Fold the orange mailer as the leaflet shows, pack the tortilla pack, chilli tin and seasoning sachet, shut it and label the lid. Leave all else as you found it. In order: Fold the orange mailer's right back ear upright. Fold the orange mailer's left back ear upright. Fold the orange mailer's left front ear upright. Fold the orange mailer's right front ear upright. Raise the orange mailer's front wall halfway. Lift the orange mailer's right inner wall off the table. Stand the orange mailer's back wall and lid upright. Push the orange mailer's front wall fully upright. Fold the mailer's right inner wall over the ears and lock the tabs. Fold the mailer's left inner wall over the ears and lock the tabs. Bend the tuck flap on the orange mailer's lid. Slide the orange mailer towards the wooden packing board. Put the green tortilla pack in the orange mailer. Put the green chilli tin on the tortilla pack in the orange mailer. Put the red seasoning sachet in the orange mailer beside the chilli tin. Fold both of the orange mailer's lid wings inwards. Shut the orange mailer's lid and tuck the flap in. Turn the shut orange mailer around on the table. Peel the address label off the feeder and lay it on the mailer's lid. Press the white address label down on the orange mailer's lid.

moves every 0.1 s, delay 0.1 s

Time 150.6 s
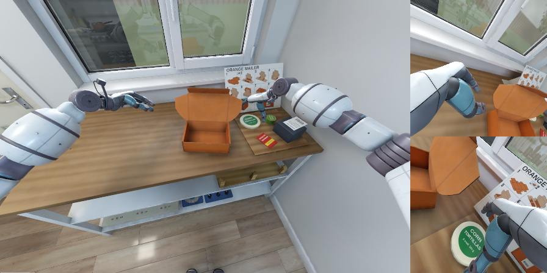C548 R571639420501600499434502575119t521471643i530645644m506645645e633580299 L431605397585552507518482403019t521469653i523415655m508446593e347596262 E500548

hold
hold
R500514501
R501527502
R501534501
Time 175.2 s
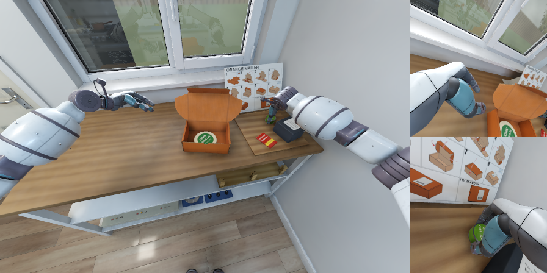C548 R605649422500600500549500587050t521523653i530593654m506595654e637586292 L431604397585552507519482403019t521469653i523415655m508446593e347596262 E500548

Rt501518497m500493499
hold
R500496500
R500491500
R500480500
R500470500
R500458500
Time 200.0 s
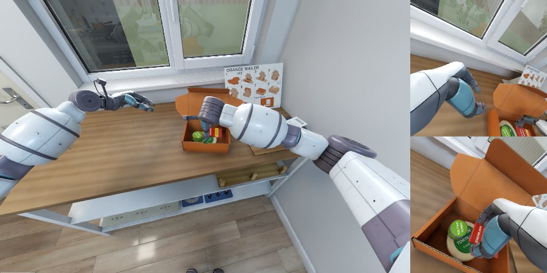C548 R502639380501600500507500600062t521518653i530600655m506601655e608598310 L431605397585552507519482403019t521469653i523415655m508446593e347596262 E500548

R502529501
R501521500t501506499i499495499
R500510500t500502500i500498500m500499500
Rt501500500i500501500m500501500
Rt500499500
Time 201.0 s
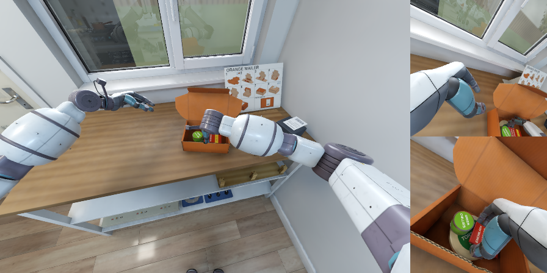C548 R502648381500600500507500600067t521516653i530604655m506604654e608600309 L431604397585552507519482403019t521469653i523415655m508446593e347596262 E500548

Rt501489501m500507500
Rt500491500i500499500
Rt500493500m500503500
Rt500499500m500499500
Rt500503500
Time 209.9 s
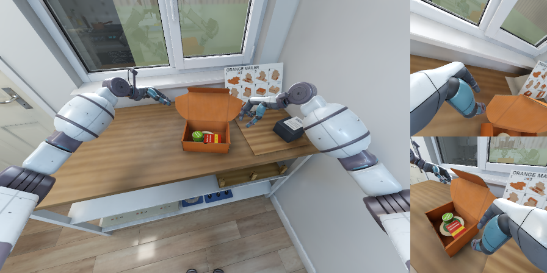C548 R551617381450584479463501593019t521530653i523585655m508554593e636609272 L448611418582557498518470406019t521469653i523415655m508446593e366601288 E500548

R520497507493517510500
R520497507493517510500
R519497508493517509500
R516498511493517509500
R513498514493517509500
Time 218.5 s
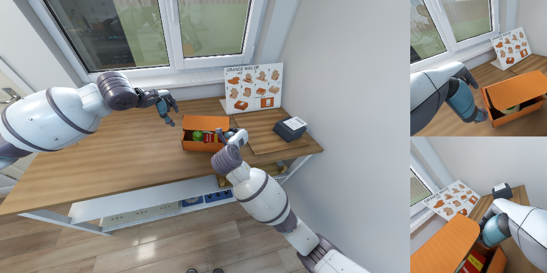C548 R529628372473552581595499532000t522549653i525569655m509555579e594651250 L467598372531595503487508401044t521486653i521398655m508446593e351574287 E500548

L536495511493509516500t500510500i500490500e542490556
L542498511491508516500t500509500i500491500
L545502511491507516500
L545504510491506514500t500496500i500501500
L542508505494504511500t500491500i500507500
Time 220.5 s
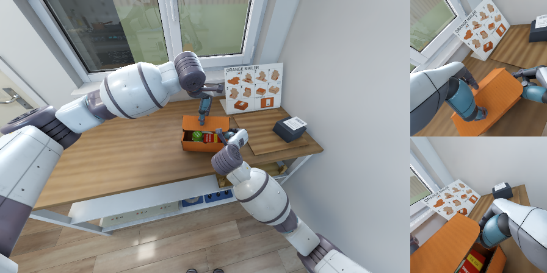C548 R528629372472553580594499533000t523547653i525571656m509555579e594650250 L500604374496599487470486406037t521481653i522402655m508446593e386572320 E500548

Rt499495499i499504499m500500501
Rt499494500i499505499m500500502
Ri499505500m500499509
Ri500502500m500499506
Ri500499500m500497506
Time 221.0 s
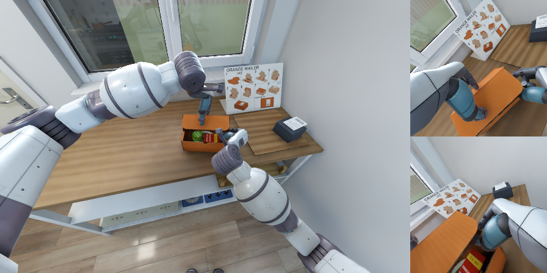C548 R528629372472553580594499534003t521542653i524577655m509554584e594650250 L500604374496599487470486405037t521482653i522402655m508446593e386572320 E500548

R500500499m500498505
R501501495500498500500t500496500i499503500
R501503489500495500500
R504504484500491500500t500501500i500499500m500502503
R507504482499486499500t501509498i501491498m500502501e543485481
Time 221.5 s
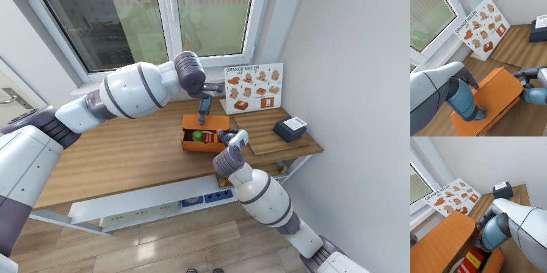C548 R528630369468553579593499538007t521538653i523579655m509552590e600649245 L500604374496599487470486406037t521482653i522402655m508446593e386572320 E500548

R511502486499483498500t500502500i500498500m500502502e555475484 Li499501500
R515498494498481498500t500502500i500498500e559467491 L500500500
R517495500497480498500t501508498i501492498m500500497e560461495
R517495501497479498500t500498500i500501500m500500501e559456498
R517494502497480497500t499496501i499504501m500500501e557451500
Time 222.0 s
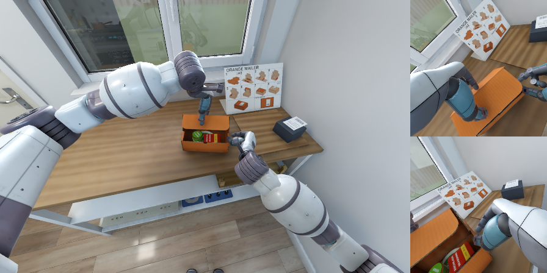C548 R534630364448557564577498564000t522547651i525569653m509554591e627633241 L500604374496599487470486406037t521482653i521402655m508446593e386572320 E500548

R516494502497480497500t499494502e553448501
R516493504498480497500e548446503 Li500501500
R515495505498480496500e543447504
R514496507499481495500e536448507
R512495508499481494500
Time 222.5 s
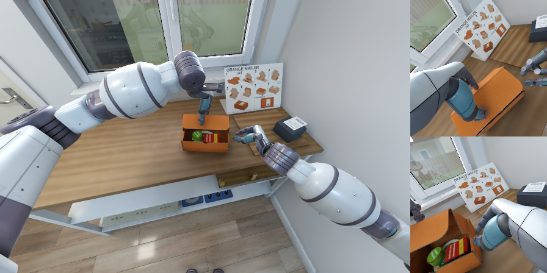C548 R540627364434563542551497586004t521541653i524575655m509555593e649608243 L500604374496599487470486405037t521482653i521402655m508446593e386572320 E500548

R511497509500481494500 Li501501499
R510497511501482493500
R509497513501483492500
R507497514502483491500 Li500501500
R505498516503483491500
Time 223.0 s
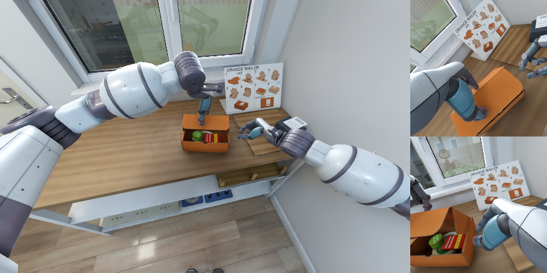C548 R545627369433571521522491597004t521541653i524575655m509555593e658589250 L500604374496599487470486405037t521482653i522402654m508446593e386572320 E500548

R503499517504483491500 Li500501501
R503498518505483490500
R502499518505484489500
R501500517505484489500
R501500517505484490500
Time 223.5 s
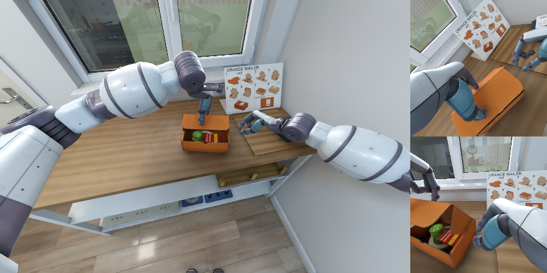C548 R547627377442581509490483598004t521541653i524575655m509555593e657581261 L500604374496599487470486405037t521482653i521402655m508446593e386572320 E500548

R501500517505484490500
R501500517505484489500
R500500517505484489500
R500499517505484489500
R500501516505484489500
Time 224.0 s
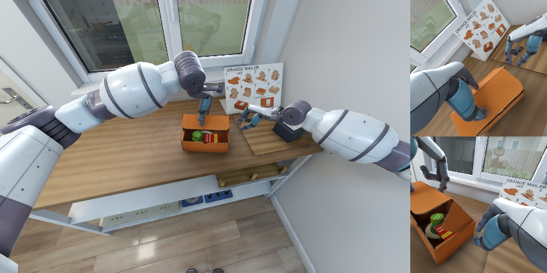C548 R548627386458591501457479588004t521541653i524575655m509555593e653579272 L500604374496599487470486405037t521482653i521402655m508446593e386572320 E500548

R499502517505483490500
R498503517505483491500
R495502518506483492500e485502524
R494504517507483494500
R492505518507483495500
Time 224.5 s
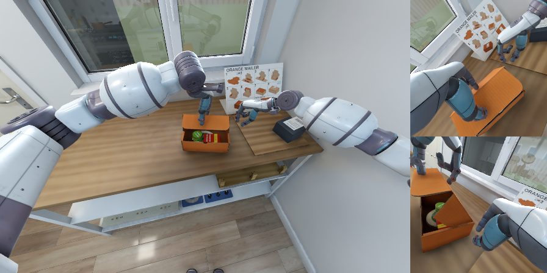C548 R547629394472596501430479569004t521541653i524575655m509555593e645581284 L500604374496599487470486405037t521482653i521402655m508446593e386572320 E500548

R491507518506483496500
R489507519506482497500
R488509519506482498500 Li500501499
R486510519506481499500
R485510519506482499500
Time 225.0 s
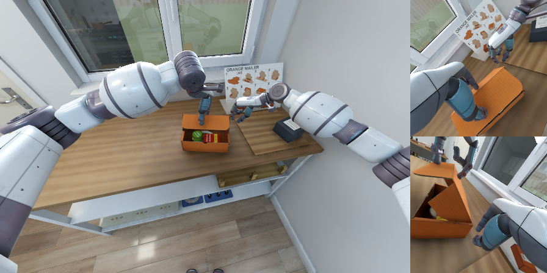C548 R542632403475597503413477544004t521541653i524575655m509555593e633587296 L500603374496599487470486405037t521482653i521402654m508446593e386572320 E500548

R482511518506482499500
R477513514505485499500e469506523
R469515510504489500500e471506520 Li500501501
R460517506503494500500e473508517
R452520502e473511514
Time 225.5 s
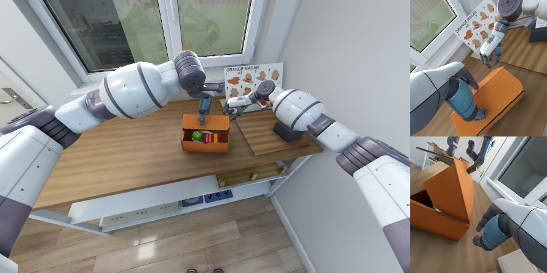C548 R530639410474597505405474518004t521541653i524575655m509555593e617591307 L500604374496599487470486405037t521482653i521402654m508446593e386572320 E500548

R460516500
R479507500
R495502499
Li501501500
R501500500500500500500
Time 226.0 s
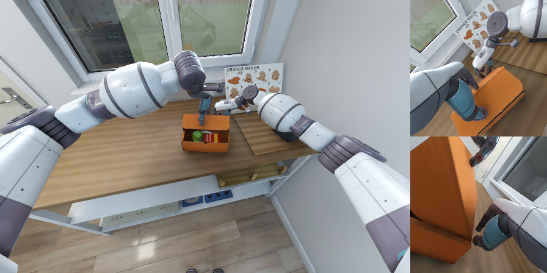C548 R517644410475597505405474517004t521541653i524575655m509555593e612594310 L500604374496599487470486405037t521482653i521402655m508446593e386572320 E500548

hold
hold
R496501495
R492503491500499500500 L500501499501500500500t500498500i500501500
R490504488500498500500 L500505496507499498500t500497500i500503500
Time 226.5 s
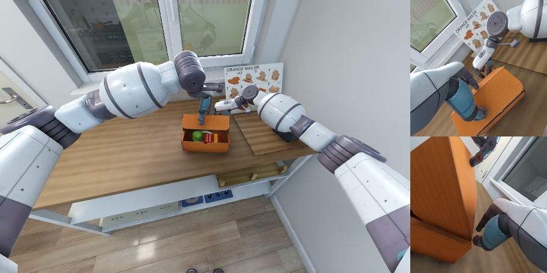C548 R516644409475597505405474517004t521541653i524575655m509555593e612594309 L500604374496599487470486405037t521482653i522402655m508446593e386572320 E500548

R490503489500498500500 L499509493514499496500t500494499i500506499m500500498
R493501493 L498512490519499495500m500500497
R496500497 L498512490520499495500t500494499i500506499m500500497
L499513491520499494500m500500497e481519479
Rt501500500 L499513492519500494500t501496500i501505500
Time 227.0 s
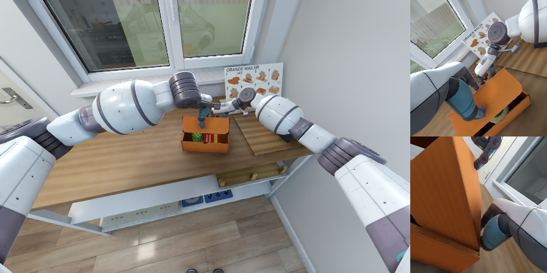C548 R513645406475597504404475515004t521541653i524575655m509555593e612595309 L500608372503599513472514405030t521476652i522407654m508446590e378580311 E500548

L499513492519500494500t501496500
L499513493520500495500t501496500i500504500
L499514494520500495500t501496500i500504500
L500514494520500495500t501496500i500505500
L500515495520500494500t501496500e492527474
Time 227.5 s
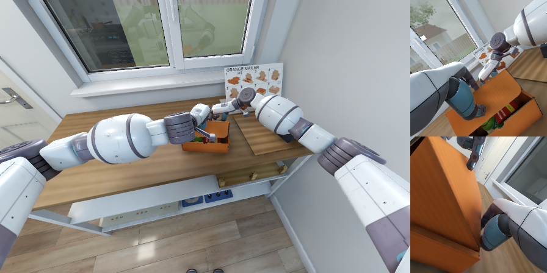C548 R513645406475597504404474515004t521541653i524575655m509555593e612595309 L499613370513588545476547415025t521473653i522410654m509446588e371593300 E500548

Rt501500500 L500517494520500494500t501495500i501505500
L500518494520501495500
L501520493518501495500t501497500
L501520492515500496500t501500500i500501500
L501518492510500497500t500502500i499499500
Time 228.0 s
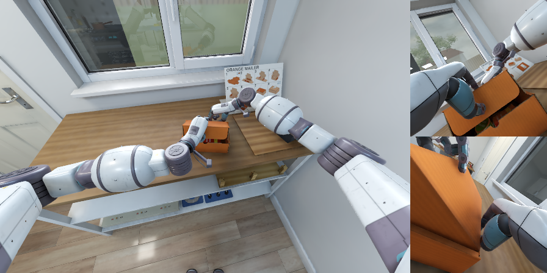C548 R513645406475597504404475515004t521540653i524575655m509555593e612595309 L500620368521566572482575436021t521470653i522412655m509446588e369607286 E500548

Rt502500500 L501512495506500499500i500499500
L500506499e499501498
hold
hold
L500500501492500502500t500501500
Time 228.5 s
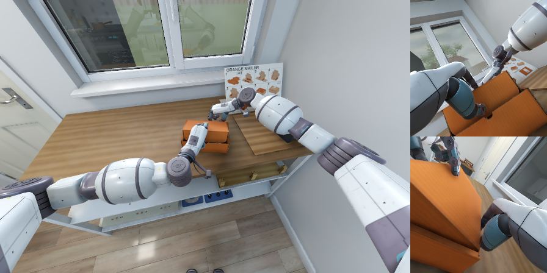C548 R513645406475597504404474515004t522541653i524575655m509555593e611595309 L500623366521562575483578440024t521472653i522410655m509446588e369609284 E500548

L499498500485500504500t500502500i500500499
Rt501501500 L499497499481500505500
L499499498480500505500e502478521
Rt500501500 L500500496480500506500i500502500
L500502496480500506500t500499500i500503500
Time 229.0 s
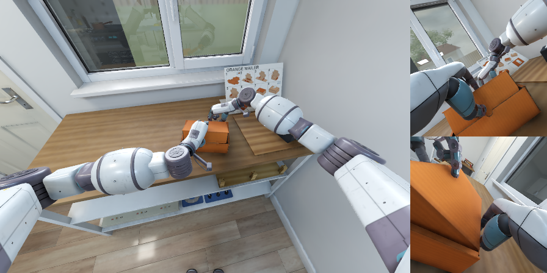C548 R513645406475597504404475515003t522541653i524575655m509555593e611595309 L499623365517581556478559422027t521474653i522407654m509446588e369600293 E500548

L500505496480500506500i500504500
L500506497481500505500i500505500e507483519
Rt500499500 L500505498487500503500i500506500
Rt499499500
Li501506499
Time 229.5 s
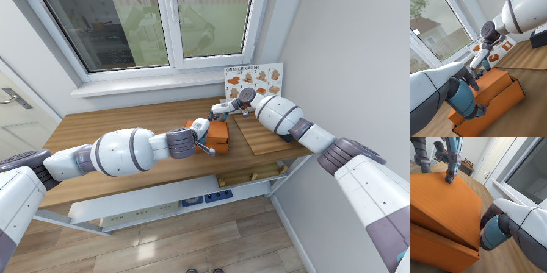C548 R512645406475597504404474515003t522541653i524575655m509555593e611595309 L499626362509594532474533409026t521473653i522408655m509446588e372594299 E500548

hold
L500501499499500501500i501506499
L500505499496500501500i500505499
L500510499493500502500
L500512498493500502500
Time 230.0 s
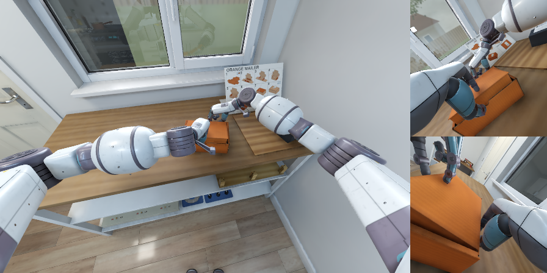C548 R513645406475597504404475515004t521541653i524575655m509555593e612595309 L499627362509596528474530408025t521473653i522411654m509446588e373594300 E500548

L500511498494500502500i500503500
L500510499495500501500
L500509500496500501500
L500506500i500502500
Li500501500
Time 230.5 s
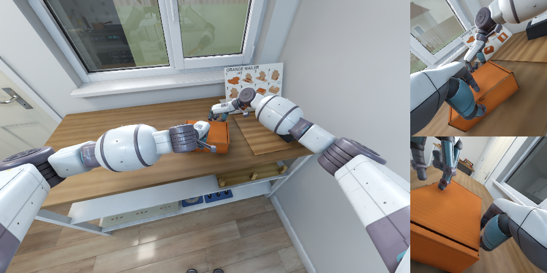C548 R513645406475597504404475515004t521541653i524575655m509555593e612595309 L499632361506598520473521406024t521473653i522412654m509446588e374594301 E500548

hold
L500502500
R502499501 L500500500t500499500m500500505
R510491504500501500500 L499490502500501500500t500496500i500504500
R520481506499503499500 L498480505500503500500t500492500i501508500e495485505
R527472501499508496500 L495480513500508500500t500490500i501510500
R528471492498512494500 L492489520500514500500t500490500i501511500
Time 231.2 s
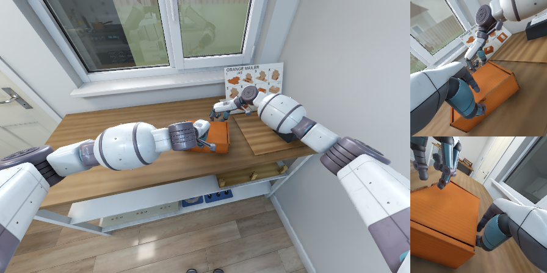C548 R518640407476597504405476518004t521541653i524575655m509555593e616591308 L498627362507598520470521407016t521468653i523417655m509446593e372590302 E500548

R526472484497515492500e537472485 L489496525500518499500t500497500i500500501
R522474480496516493500e535471484 L487498527500519499500t501496499i501505499m500500499
R516479476497517494500 L486499528500519499500t500501500i500501500m500499500
R511487471498518496500 L487499528500520498500t500498500i500504500
R503494466499519498500 L488499528500520498500t500498501m500500501
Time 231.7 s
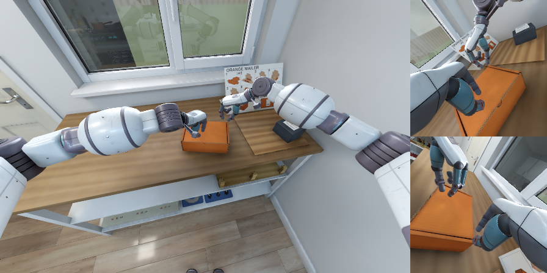C548 R530628398489599505411488545004t521541653i524575655m509555593e634579299 L493626374512598517443521421006t522461653i524425655m509445592e364579300 E500548

R498497462500519499500 L488499528500520498500
R494499460500519500500 L487499528500519499500t500497499i501504499
R494500460501519500500 L487499528501519499500t501489496i502512496m500500496e501477510
R493501460501519500500 L487499529501519499500t500499500i500499500m500500499
R493501460500519500500 L488498529500519499500m500500501
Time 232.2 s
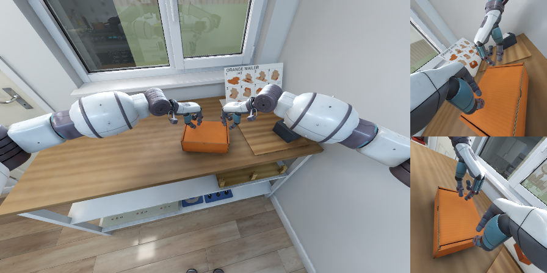C548 R528627379493599508431489571004t521541653i524575655m509555593e644579287 L488625388518597512420522445000t522453651i525434653m509445591e363568303 E500548

R493500461500519500500 L489498529500519499500t499504502
R494501462500519500500t500502500i500499500e502510490 L489499528500519499500
R493504463501519500500t500503499i500498499e499512493 L489501527500519499500
R492507466501518500500t501510497i501491497m500500497 L489500527500520500500
R489517471501514500500t500501500i500499500m500500501 L490501526500519500500
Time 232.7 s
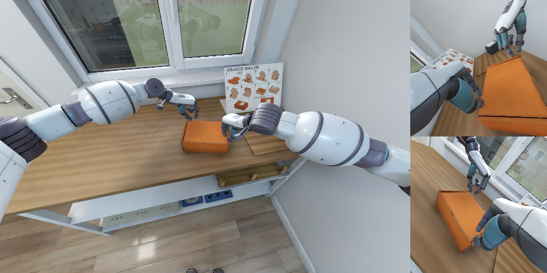C548 R525627359496599512458488590001t521543653i524573654m509555593e644586282 L482624402523597506406524475001t521457653i524427655m509446593e373573311 E500548

R487527478501510501500t501506499i501494499m500500499 L491504524500517500500
R485534482501508501500t501512496i502488496m500500496 L494515517500512500500
R486534485500507500500t500497501i500503501m500500501 L496526510500507501500e518509509
R489522490500504500500t499493502i499507502 L498536503500503501500e512512504
R495508496 L498536501e508513500
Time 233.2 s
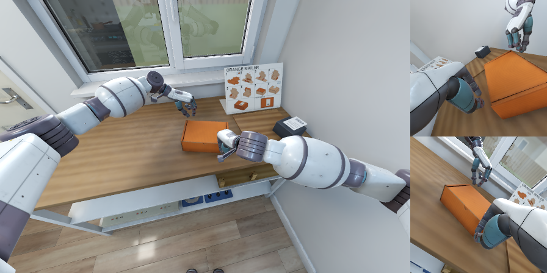C548 R518641349497599513474486596000t522548652i525569653m509554591e638599280 L479631411525597500403525496001t521457653i524427655m509446593e385578317 E500548

L500526499
hold
L501500500
hold
R501501501 L500501499
